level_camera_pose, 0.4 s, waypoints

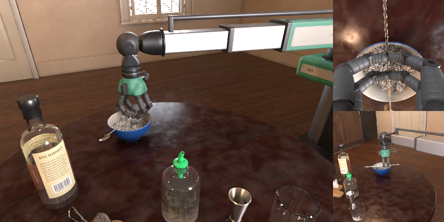R -117 381 679, 0 100 0, 88 1 -47, 0, tips 18 -9 129, 18 6 129, -18 7 129, -18 -8 129. Camera 444, -1 47 88, 100 2 0
R471595420500600500588501453000t500500500i500500500m500500500r500500500

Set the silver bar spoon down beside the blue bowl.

R471595420500600500588500453007t500495500i500504500m500504500r500495500
